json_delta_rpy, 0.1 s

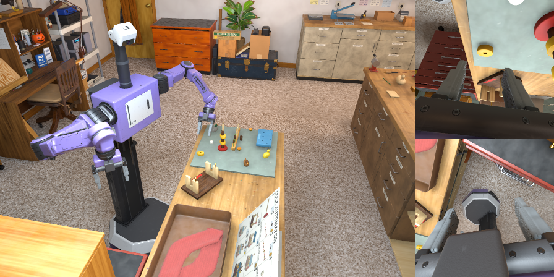R 418 -482 333, 0 0 -100, -57 -82 0, 94. L 367 258 120, 13 -57 -81, 98 22 0, 58. Base. Camera 1206 -1054 1130, -44 70 -56, 85 52 -1

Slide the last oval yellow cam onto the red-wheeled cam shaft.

{"left": {"position": {"x": 6.4, "y": -10.5, "z": -7.2}, "rotation": {"roll": 0.1, "pitch": 0.2, "yaw": 0.7}}}
